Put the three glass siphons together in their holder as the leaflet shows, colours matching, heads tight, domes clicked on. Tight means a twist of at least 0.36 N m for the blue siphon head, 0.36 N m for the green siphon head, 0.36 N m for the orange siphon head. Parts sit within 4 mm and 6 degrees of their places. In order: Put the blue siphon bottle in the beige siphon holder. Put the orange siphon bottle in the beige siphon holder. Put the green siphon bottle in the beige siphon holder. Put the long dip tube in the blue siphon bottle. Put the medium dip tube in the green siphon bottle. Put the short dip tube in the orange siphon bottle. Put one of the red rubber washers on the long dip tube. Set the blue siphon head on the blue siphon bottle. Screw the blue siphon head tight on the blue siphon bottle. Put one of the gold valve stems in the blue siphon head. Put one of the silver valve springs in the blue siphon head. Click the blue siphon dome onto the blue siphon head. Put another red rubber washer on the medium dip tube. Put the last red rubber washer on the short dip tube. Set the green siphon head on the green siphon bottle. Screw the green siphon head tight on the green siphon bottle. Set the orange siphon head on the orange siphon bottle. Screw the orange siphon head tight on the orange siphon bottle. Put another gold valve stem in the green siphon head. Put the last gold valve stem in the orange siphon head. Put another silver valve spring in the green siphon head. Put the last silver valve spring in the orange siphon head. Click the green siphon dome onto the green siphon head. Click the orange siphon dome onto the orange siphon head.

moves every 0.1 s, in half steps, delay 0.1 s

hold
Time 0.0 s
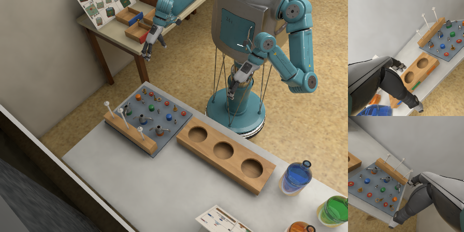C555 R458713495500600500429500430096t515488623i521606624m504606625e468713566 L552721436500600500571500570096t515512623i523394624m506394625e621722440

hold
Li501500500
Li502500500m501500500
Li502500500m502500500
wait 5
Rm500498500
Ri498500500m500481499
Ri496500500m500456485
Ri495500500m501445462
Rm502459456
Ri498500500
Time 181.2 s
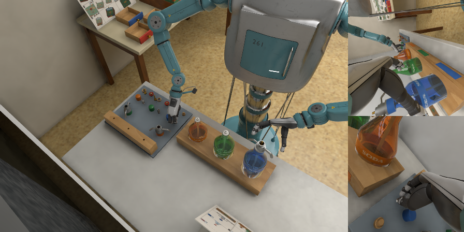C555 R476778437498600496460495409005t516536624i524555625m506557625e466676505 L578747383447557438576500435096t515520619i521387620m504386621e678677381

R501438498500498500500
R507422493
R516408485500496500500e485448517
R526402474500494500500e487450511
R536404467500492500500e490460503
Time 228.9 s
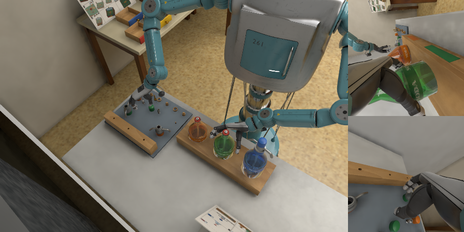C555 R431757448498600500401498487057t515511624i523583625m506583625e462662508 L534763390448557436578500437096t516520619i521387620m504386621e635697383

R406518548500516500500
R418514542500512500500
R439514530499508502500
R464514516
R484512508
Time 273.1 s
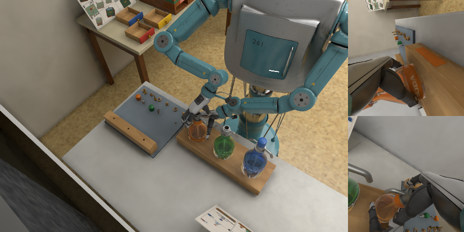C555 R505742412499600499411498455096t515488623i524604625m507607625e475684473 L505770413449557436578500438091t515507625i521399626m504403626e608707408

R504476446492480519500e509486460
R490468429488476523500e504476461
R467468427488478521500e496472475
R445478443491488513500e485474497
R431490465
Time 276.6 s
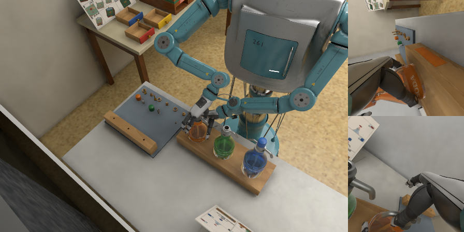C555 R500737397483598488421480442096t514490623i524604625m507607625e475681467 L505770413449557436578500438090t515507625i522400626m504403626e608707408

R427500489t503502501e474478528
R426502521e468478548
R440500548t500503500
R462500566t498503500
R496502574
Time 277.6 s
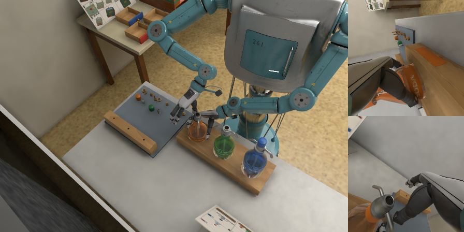C555 R494737414483598487421479442096t514495624i524604625m507607625e469680480 L505770413449557436578500438090t515507625i522400626m504403626e609707408

R549502466
R529500467t502498500
R512500477t503498500
Rt504499500
Rt505500500
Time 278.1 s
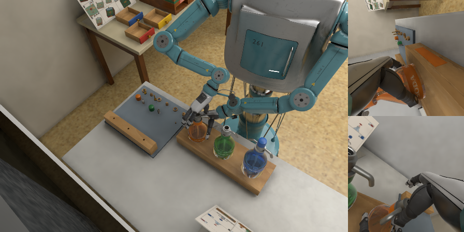C555 R503737407483598488421479442096t513493623i524604625m507607625e474683472 L505770413449558436578500438090t515507625i522400626m504403626e609707408

Rt505500500
hold
Li499513502m500513500
Rt503500501
hold
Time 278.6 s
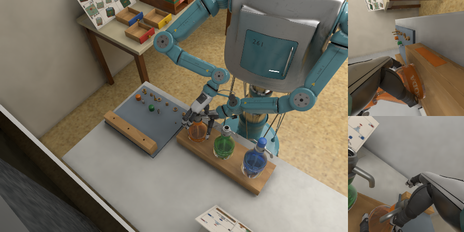C555 R503737407483598488422479442096t515492623i524604625m507607625e474683472 L505770413449557436578500438090t515507625i521401626m504403626e609707408

R501500496t503500500
R501500491
R504500488
R502500487
R501500486
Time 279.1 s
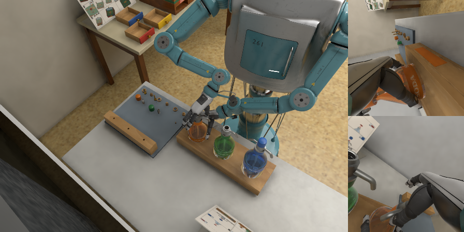C555 R504737405483598488422479442096t516491623i524604625m507607625e475683471 L505770413449557436578500438089t515507625i521402626m504403626e608707408

R501500486
R501500486
R499498487
R500500503
R501500506
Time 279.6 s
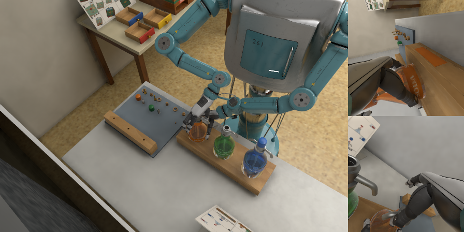C555 R504737404483598488422479441096t516491622i524604625m507607625e476684470 L505770413449557436578500438089t515507625i521402626m504403626e608707408

hold
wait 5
Rt501501501
R503500500501498498500t499508503i500495501m500495500
R506502502501494498500t499507502i500489501m500489500
R508504506502488497500t499504501i500490500m500488500
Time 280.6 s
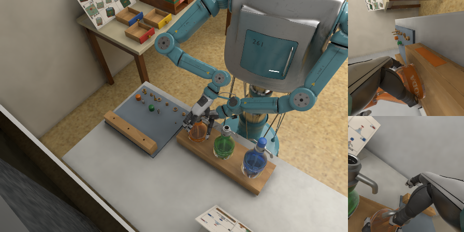C555 R505737404485598488423480439087t516495624i524595627m507599625e475683470 L505770413449557436578500438089t515507625i521401626m504403626e608707408

R510508510504480495500i500494499m500488500
R511510513505474494500i500493499m500488500
R511512515507470493500t500504501i500501500m500499500
R509512519507468493500t500515501i500497500m500498500
R503512520507466493500t500504500i500497500m500497500
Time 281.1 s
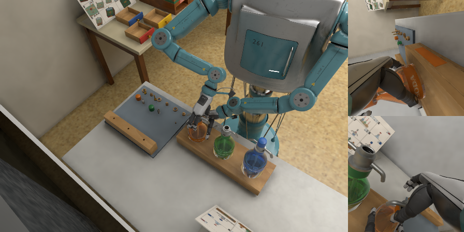C555 R508740408493599490440488421071t515504625i524590626m507589625e471680477 L505770413449557436578500438089t515507625i521401626m504403626e608707408

R499512519507466493500t500505499i500497500e475470534
R494512518508468496500t500499499i500497500
R491510513508470496500t500502500
R489508509508470496500i500501500m500499500
R489508509508476496500t500513500i500496500m500494499
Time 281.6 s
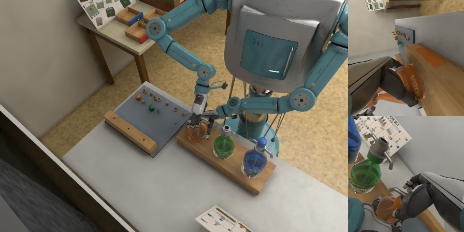C555 R506743412498600496463495407066t515505625i524586626m507585625e466673485 L505770413449557436578500438089t515507625i521402626m504403626e608707408

R491506506505482496500t499500500i500499500m500500499
R494504501502490497500t500501500m500499500
R497502500500496500500m500503501
Lt499478503i500511502
R500500500500500500500
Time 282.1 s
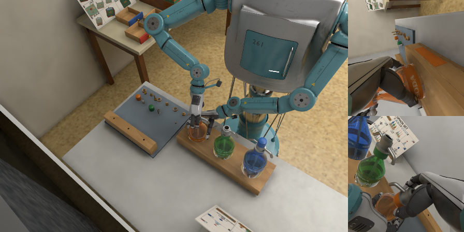C555 R505744413500600498471498404061t515509625i524585626m507585626e464671488 L505770413449557436578500438090t515507625i521401626m504403626e609707408

Rt500503500i500496500m500495500
hold
Rm500495500
Rt500503500i500496500m500494500
Rt500503500i500495500m500494500
Rt500503500i500495500m500494500
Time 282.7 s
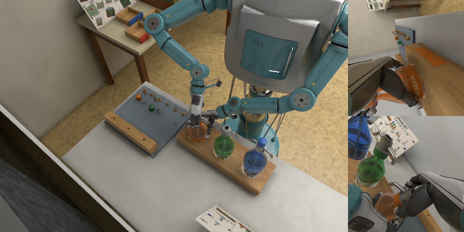C555 R505744412500600498471498404051t515512625i524580626m507577626e464671488 L505770413449557436578500438090t515507625i521401626m504403626e609708408

Rt500504500i500494500m500494500
Rt500504500i500494500m500494500
Rt500505500i500494500m500494500
Rt500505499i500493499m500499499
Rt500506499i500493499m500500499
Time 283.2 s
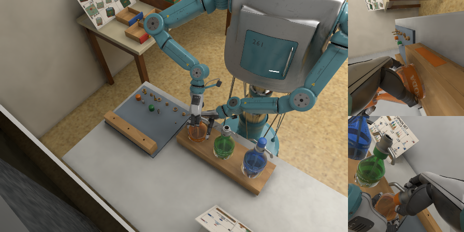C555 R505743412500600498471498404037t516518625i524571626m507570626e464671488 L505770413449557436578500438090t515507625i521401626m504403626e609708408

Ri500497499m500495498
Rt501515497i499492498m499489497
Rt501521495i498489497m499487496
Rt502523494i498487497m499487496
Rt502524494m500487496
Ri498486496m500486495
Rt503527492i498485496m500485494
Rt503528492
hold
R502500501500508500500
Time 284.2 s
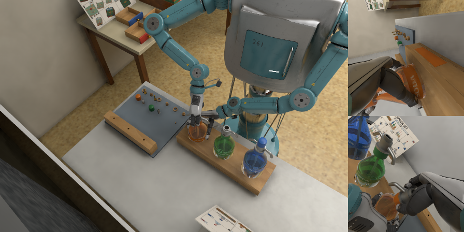C555 R505744412500600498471498404034t515521624i524570625m506569625e464671488 L505770413449557436578500438090t515507625i521401626m504403626e609708408

R502500501500514500500
R502500501500518500500
R500500500502522501500
R500500500502524501500
R500500500500522500500e507508483
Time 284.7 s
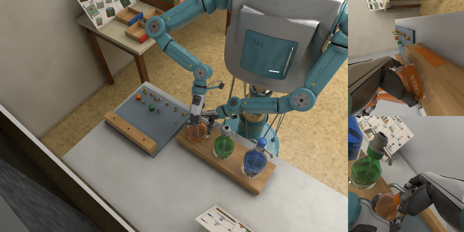C555 R505744412499600499456498410034t512521624i524569625m507569625e466674485 L505770413449557436578500438090t515507625i521401626m504403626e609708408

R499500502500522500500t508528492
R499500502500520500500
R499500502500518500500
R502500501500516500500
R502500501500514500500
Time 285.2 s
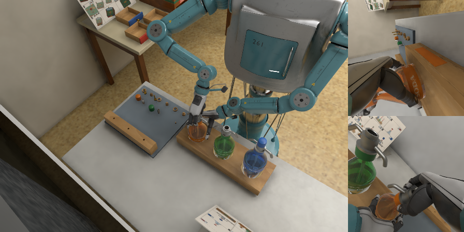C555 R505744412499600498441498419034t511521624i524569625m507570625e468677482 L505770413449557436578500437090t514506625i521401626m504403626e609707408

R500500500500510500500t510528492m499484494
R500500500500508500500
hold
R502500501500506500500t512528492m498483494
R502500501501508498500
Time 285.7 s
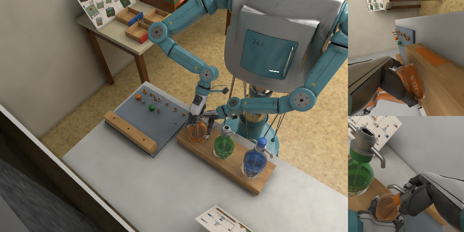C555 R505744412499600498438498422034t511521624i524569625m507570626e468678481 L505770413448557436578500437090t514506625i522401626m504403626e609707408

R502500501501508498500
R499500502500508500500t513529492
hold
R502500501502506501500
R502500501502508501500 Lt501479503m500514500
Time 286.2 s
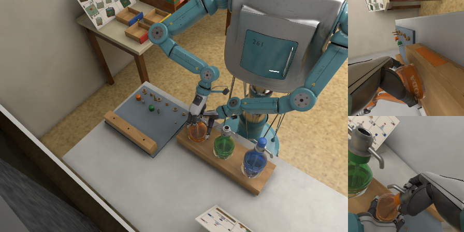C555 R505744412499600499435498424033t517521625i524568625m506570626e469678480 L505770413448557436578500437090t514506625i522401626m504402626e609707408

R499500502500508500500
R499500502500510500500
R499500502500514500500
R500500500500514500500t507527491
R500502500500510500500
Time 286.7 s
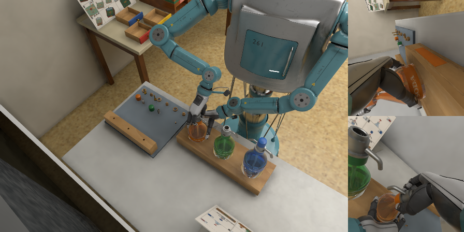C555 R505744412499600499429498429033t517521625i524568625m506570626e470680479 L505770413448557437578500437090t514506625i522401626m504402626e609707408

R499500502500508500500
R499500502500508500500 Lt503479503
R499500502500508500500
R499500502500508500500
R499500502502508501500
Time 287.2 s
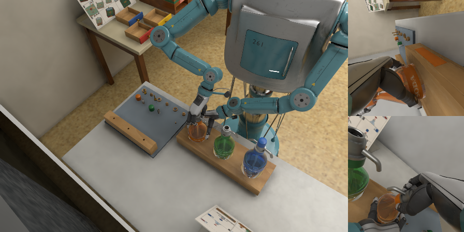C555 R505744412499600498426498433033t517521624i524567625m506570626e471681478 L505770413448557437577500437090t514506625i522401626m504402626e609707408

R499500502502508501500t506527492
R499500502500508500500
R499500502500508500500
R498500503500508500500
R498502503500508500500e500498493
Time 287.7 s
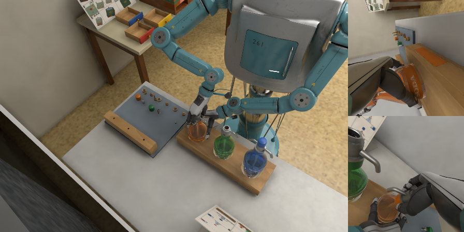C555 R505744412499600499423498436033t515521624i524567625m506570626e471682477 L505770413448557437577500437090t514506625i522401626m504402626e608707408

R499502502501512498500
R499502502501516498500
R498500503502514501500 Lt504479503i498511502
R498500503502510501500
R499502502500510500500t510528491
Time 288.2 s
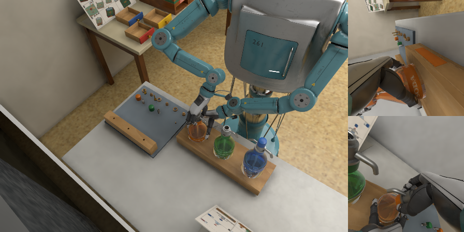C555 R505743412498600499419498442033t514521624i524567625m506571626e472682475 L505770413448557437577500437090t514506625i522401626m504402626e608707407

hold
R498500503500508500500
R498500503503508500500
R498502503503510500500
R499502502500510500500
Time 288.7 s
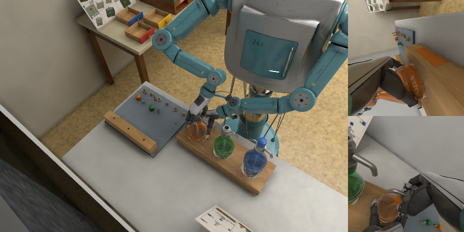C555 R505743412499600499416498446033t514521624i524566625m506571626e473683474 L505770413448557437577500436090t514506625i522401626m504402626e608707407

R498502503500508500500
R498502503500508500500
R498502503500510500500t512528492
R498502503500510500500 Lt505479503
R498502503503512500500
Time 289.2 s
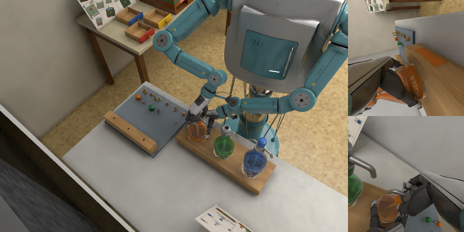C555 R505743412499600499414498450033t513521624i524566625m507571626e474684474 L505770413448557437577500436090t514506625i522401626m504402626e608707407

R500500500500498500500 L500500500500500500500
hold
Rt503525492m499482493
Rt499523493
hold
R500500500500500500500
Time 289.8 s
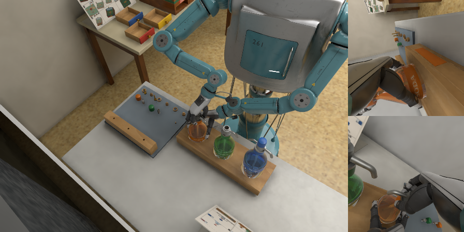C555 R505743412499600498415498448027t523525624i523564624m505569626e474684474 L505770414448557437577499436090t516506625i521401626m504402626e608707407

Rt498523493i499491497
hold
Rt497523493
Rt498515496i499494498m500488496
Rt500504499i500499499m500497499
Rt500499500i500501500m500501500
Rt500499500i500501500m500501500
Rt500498500i500502500m500501500
Rt500498500i500502500m500502500
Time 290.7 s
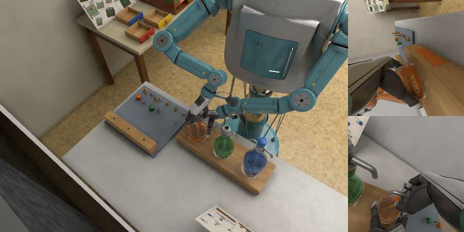C555 R505743411499600498415498448032t523523624i524567625m505572626e474684474 L505770413448557437577499436090t516506625i521401626m504403626e608707407

Rt498493500i499508500m500506499
Rt495489500i500515500m500512499 Lt501479503
Rt494486500i499521500m501514499
Rt495490500i500513500m501509500
Rt497494500i500505500
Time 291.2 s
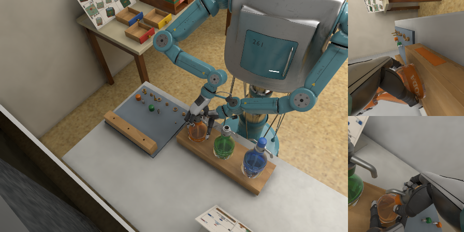C555 R505743412499600498415498448061t518510624i523586625m506586625e474684474 L505770413448557437577499436090t517507625i521401626m504403626e608707407

Lt500479503
Rt499499500
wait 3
R499500502500496500500
R498500503500490500500 Lt499478503i500511502
R498500503500482500500
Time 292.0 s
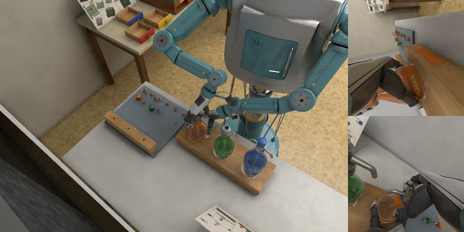C555 R505743412498600498416498446067t516506624i524588625m506587625e473683475 L505770413448557437577499436090t516507625i521401626m504403626e608707407

R499500502500474500500
R499502502500468500500
R500500500500466500500
R499500502500466500500
R499500502500466500500
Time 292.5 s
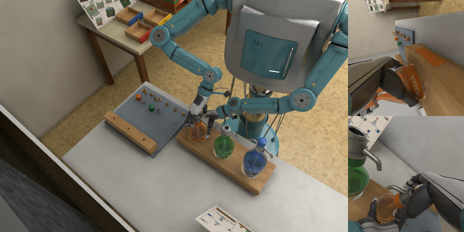C555 R505743412499600498432498426067t516506624i524588625m507587625e469679481 L505770413448557437577500436090t516507625i521401626m504403626e608707407

R499500502501466498500e483474520
R499500502501466498500 Lt498478503
R499500502500468500500
R499502502500470500500
R499502502500478500500
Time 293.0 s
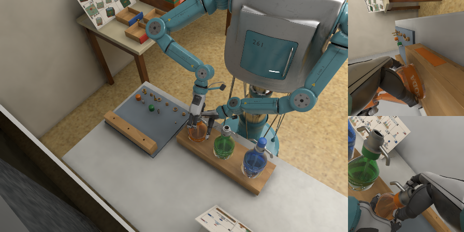C555 R505744413499600498458498409067t516506624i524588625m507587625e465674486 L505770413448557437577500436090t516507625i521402626m504403626e609707407

R497500500500486500500
R500500500500492500500
R500500500
hold
Rt499504500i500496500m500497500
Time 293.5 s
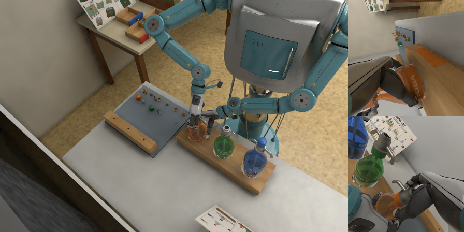C555 R505744413499600498467498406065t515507624i524587625m506587625e465672487 L505770413448557437577500436090t516507625i521402626m504403626e609707407

Rt499506500i500494500m500495500
Ri500494500m500495500
Rt500505500i500495500m500495500 Lt497478503
Rt500504500i500495500m500495500
Rt500504500i500495500m500495500
Rt500504500i500495500m500495500
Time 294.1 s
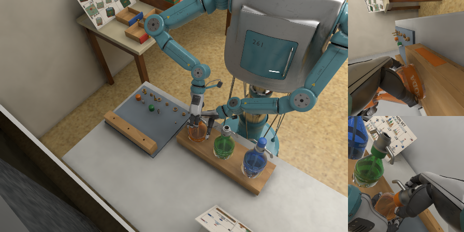C555 R505744413499600498467498406051t515514624i524579625m506580625e465672487 L505770413448557437577500436090t515507624i521402626m504403626e609707407

Rt500504500i500495500m500495500
Rt500504500i500496500m500495500
Rt500504500i500496500m500495500
Rt500504500i500496500m500495500
Rt500504500i500496500m500495500
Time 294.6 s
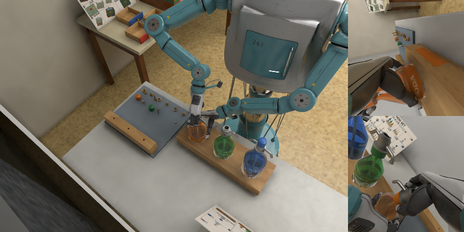C555 R505744413499600498467498406038t515519624i524572625m506572626e465672487 L505770413448557437577500436090t515507624i521402626m504403626e609707407

Rt500504499i500499500m500498499
Rt501515497i499494499m500493497
Rt502526493i499489497m499488495
Rt503528492i499487496m499487495
Rt502528492i499486496m500485495
hold
Ri498486497
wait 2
R500500500500506500500
R500500500500512500500
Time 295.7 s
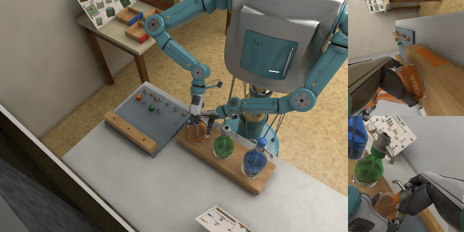C555 R504744413499600498464498407034t515522624i524570625m507570625e465673487 L505770413448557437577500436090t515507624i521402626m504403626e609707407

R500500500500512500500
R500500500500512500500
R500500500500512500500
R500500500500510500500t505528491m499486495
R500500500500510500500
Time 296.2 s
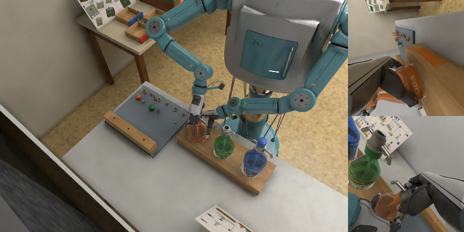C555 R505744413499600498455498411033t512522624i525569625m507570625e466675486 L505770413448557437577500436090t515507624i521402626m504403626e609707407

R500500500500512500500
R500500500500512500500t508528492
R500500500500512500500
R499500502500512500500e504502488
R499500502500512500500t510528491
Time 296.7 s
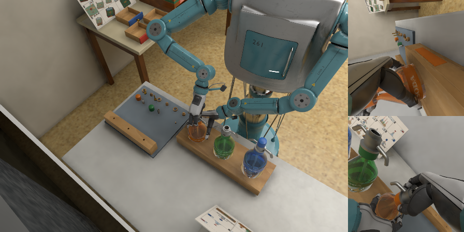C555 R505744413499600498447498415033t511522624i525569625m507571625e467676484 L505770413447557437577500436090t514507624i521401626m504403626e609707407

R500500500500510500500
R502500501502508501500t512528491
R502500501502506501500
R500500500500506500500
R500500500500506500500t513528492i496487496m499485495
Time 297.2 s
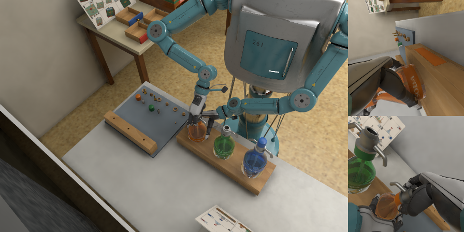C555 R505744413499600498443498418033t510522624i525569625m507571625e467677482 L505770413447557437576500436090t514507624i521401626m504403626e609707407

R500500500500506500500 Lt500478503
R500500500500506500500t514528491i496486496
R499500502500508500500
hold
R499500502500506500500t515529491
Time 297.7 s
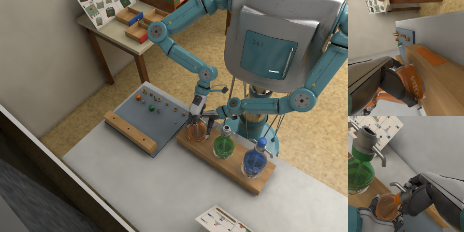C555 R505744413499600498440498420033t511522624i525569625m507571625e468677482 L505770413447557438576500435090t514507624i521401626m504402626e609707407

R500500500500508500500
R500500500500500500500 L500500500500500500500t501479503
Rt516529491
hold
hold
